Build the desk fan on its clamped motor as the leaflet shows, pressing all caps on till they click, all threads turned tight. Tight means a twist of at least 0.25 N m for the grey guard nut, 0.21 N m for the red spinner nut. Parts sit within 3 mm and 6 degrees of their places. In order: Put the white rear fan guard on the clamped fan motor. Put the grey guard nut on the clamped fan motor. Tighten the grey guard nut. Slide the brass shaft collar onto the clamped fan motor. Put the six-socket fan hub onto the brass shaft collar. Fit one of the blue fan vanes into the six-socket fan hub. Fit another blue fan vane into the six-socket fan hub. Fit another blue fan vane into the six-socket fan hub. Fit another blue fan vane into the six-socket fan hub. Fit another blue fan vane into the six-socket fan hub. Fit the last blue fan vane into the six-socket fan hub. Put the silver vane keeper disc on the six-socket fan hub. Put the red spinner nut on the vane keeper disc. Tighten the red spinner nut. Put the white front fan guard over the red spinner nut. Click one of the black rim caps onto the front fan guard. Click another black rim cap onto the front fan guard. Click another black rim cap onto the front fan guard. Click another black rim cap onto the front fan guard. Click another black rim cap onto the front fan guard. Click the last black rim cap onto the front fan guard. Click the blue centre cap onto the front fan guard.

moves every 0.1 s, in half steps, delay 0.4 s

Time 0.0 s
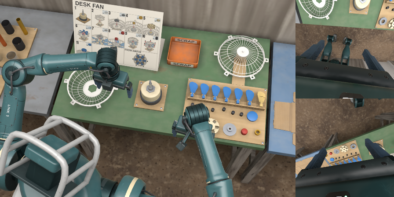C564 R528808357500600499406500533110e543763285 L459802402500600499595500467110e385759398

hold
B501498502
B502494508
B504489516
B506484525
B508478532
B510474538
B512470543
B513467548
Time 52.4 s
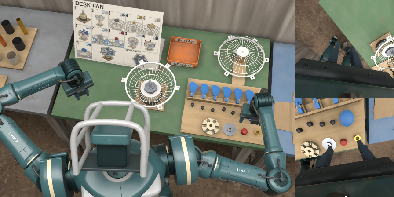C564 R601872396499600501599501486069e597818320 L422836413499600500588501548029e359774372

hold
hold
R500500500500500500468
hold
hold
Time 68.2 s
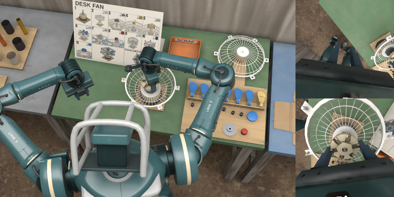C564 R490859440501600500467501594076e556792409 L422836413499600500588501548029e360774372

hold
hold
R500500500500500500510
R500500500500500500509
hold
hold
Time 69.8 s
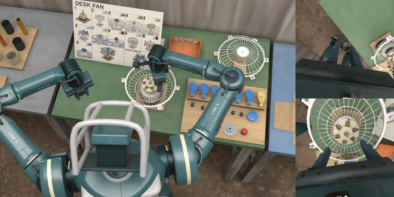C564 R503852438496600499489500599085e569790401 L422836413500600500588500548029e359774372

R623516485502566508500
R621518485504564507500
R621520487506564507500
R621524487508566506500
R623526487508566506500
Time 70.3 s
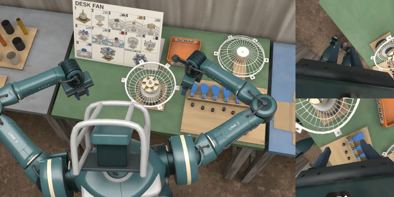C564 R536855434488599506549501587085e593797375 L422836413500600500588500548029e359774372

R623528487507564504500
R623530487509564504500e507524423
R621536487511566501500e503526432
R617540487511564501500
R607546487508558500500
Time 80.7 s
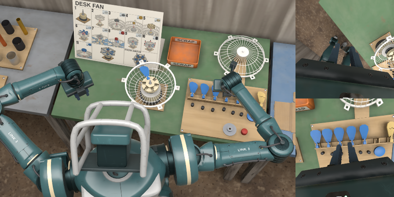C564 R575865432502595531600500491018e601807345 L422836413499600500588501548029e359774372

R510526497
R500510500
hold
hold
R500510500501504502503
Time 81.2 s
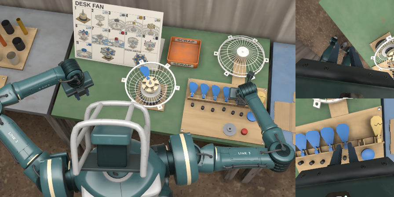C564 R588877429505595530599500484018e601807341 L422836413499600500588501548029e359774372

R502520499499506504500
R502522499
R500518500
R500510500
R500504500
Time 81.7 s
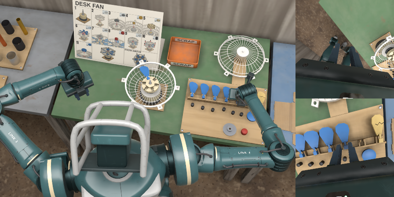C564 R588879429505595530598501481021e601807342 L422836413499600500588501548029e360774372

hold
hold
R500500500500500500479
hold
hold
hold
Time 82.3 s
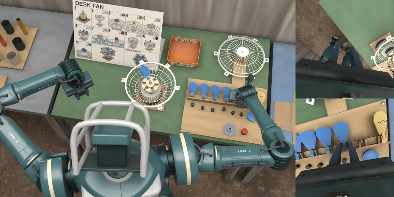C564 R588882429504595530598501481021e601806343 L422836413499600500588501548029e360774372

R500498500
R500488500
R498474501
R488456503502502499500e499508490
R474444505502504499500e499510496
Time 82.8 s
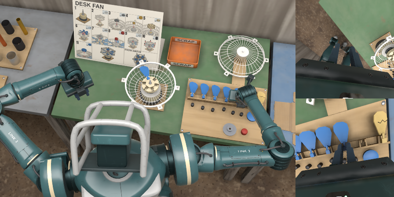C564 R588882429504595530598501481011e601806343 L422836413499600500588501548029e360774372

R443436512501510502500
R413434517500516500500
R395442520499518498500
R390450522500518500500
R386456523501518502500
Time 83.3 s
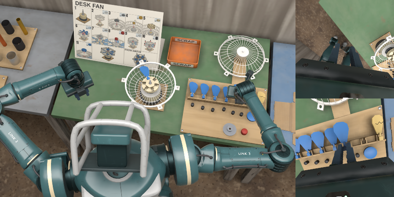C564 R582870430505595531597502477011e601807343 L422836413499600500588501548029e360774372

R383460522500518500500
R381466522500520500500
R380470523502520499500e447458611
R380472523502518499500e431452612
R381474522500518500500
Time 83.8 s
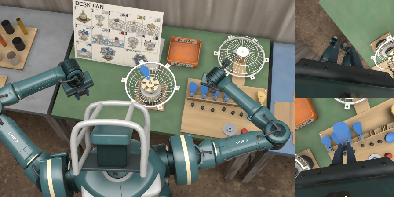C564 R553856436512595529592501461011e597801365 L422836413499600500588501548029e360774372

R380480523500518500500
R380486523500518500500
R381494522502518499500
R391502519502516499500e396486566
R418516513501512502500
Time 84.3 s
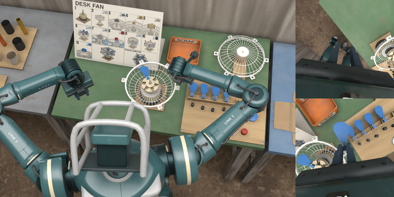C564 R521849442518594527584500446011e578790394 L422836413499600500588501548029e360774372

R448526509501506502500
R478524504
R494514502
R500506500500500500500
hold
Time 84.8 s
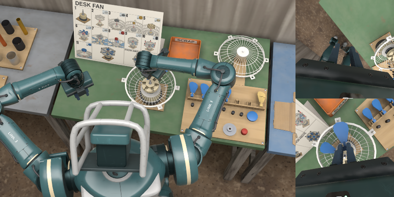C564 R496851446522594525576500436011e554788410 L422836413499600500588501548029e360774372

hold
R502502499
R502506499501502502500
R499508498
R497510497
R497510497
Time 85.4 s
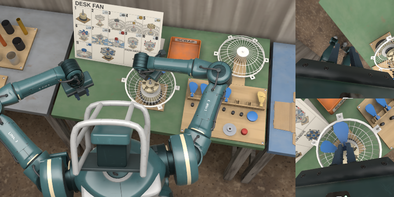C564 R495853447522594525576500435011e554789410 L422836413499600500588501548029e360774372

R499510498
R500510500
R500512500
R500512500
R500512500
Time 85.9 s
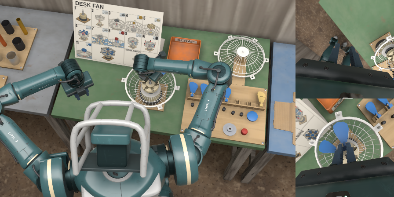C564 R495855446521594526576501435011e554790410 L422836413499600500588501548029e359774372

R500510500
hold
hold
R500500500500500500510
R500500500500500500507
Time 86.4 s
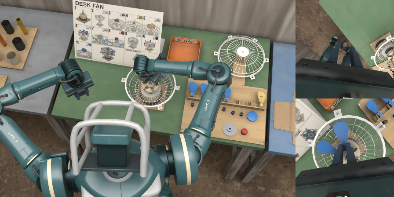C564 R495858446521594526576500435011e553792411 L422836413499600500588501548029e359774372

hold
R500492500
R500480500
R522474496500498500500
R555474490498492501500
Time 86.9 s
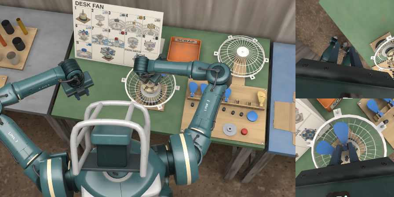C564 R495859446521594526576501435018e553792411 L422836413499600500588501548029e359774372

R587482485498486501500
R609492481500482500500e599500433
R619502478500478500500e603508418
R621508479498478501500
R621514479498478499500
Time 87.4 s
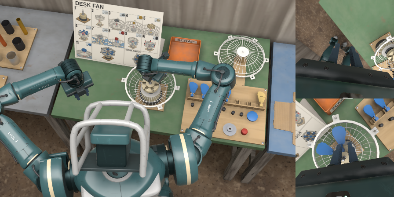C564 R503853445520595526578500438018e565790405 L422836413500600500588500548029e359774372

R620518477498478499500
R619522478499478498500
R619528478499478498500
R617534478498478499500
R615542479498478499500
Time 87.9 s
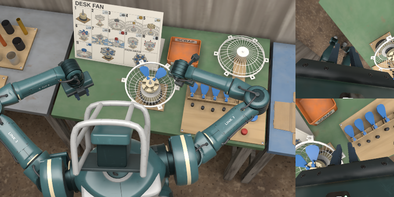C564 R534855439514595528589500455018e590796379 L422836413500600500588501548029e359774372

R603554480499478498500
R585564483500478500500
R557560489500484500500
R528550496
R508532498499498498500
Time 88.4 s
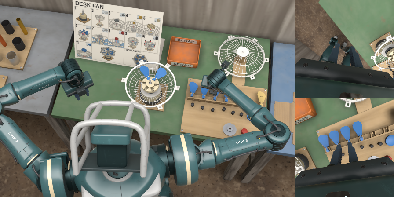C564 R566865433508595530597500474018e600804352 L422836413500600500588500548029e359774372

hold
hold
R500502500500500500503
R500510500501502502500
R500520500501504504500
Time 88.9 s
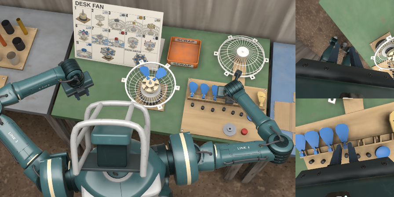C564 R576877431506595530599499483018e601805348 L422836413499600500588501548029e359774372

R500522500
R500518500
R500510500
R500504500
hold
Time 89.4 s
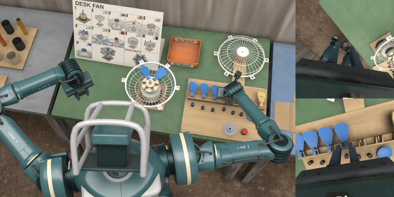C564 R576880431505595530598501482021e601805349 L422836413499600500588501548029e360774372

hold
R498500501500500500479
hold
R500500500
hold
hold
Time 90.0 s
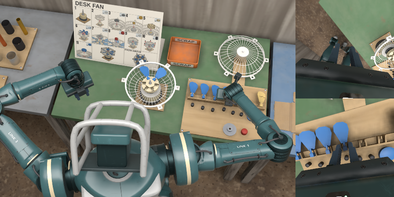C564 R576882431505595530598501482021e601805350 L422836413499600500588501548029e360774372

hold
R500494500
R500482500e499506490
R498468501e500508487
R496456501500496500500
R478442502500484500500
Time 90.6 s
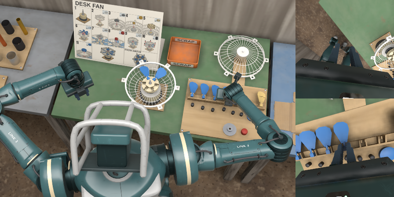C564 R576882431505595530598501482011e601805349 L422836413499600500588501548029e360774372

R448428507500466500500
R420426513500452500500
R400434515500446500500
R390444516502444499500
R386452515502444501500
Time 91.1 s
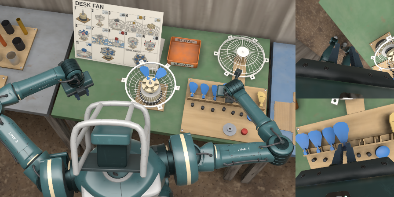C564 R572870432502595531599501490011e601806347 L422836413499600500588501548029e360774372

R383458513501444502500
R381462514501446502500e471468579
R379468515501446502500e466460583
R379470515502444501500
R381476512501444502500
